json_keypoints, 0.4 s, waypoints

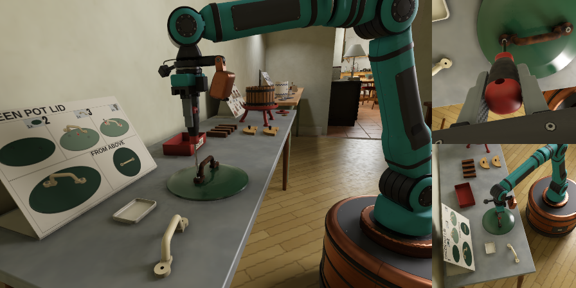R 811 -80 205, 0 0 -100, -59 -81 0, 31. Camera 924 527 319, -27 -92 -28, -96 29 -5
{"arm": {"points": [811.2, -79.6, 324.6, 826.4, -58.9, 204.7, 796.2, -100.3, 204.6]}}

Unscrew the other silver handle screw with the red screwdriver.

{"arm": {"points": [811.6, -77.7, 321.8, 817.1, -58.1, 201.8, 805.8, -98.2, 201.9]}}
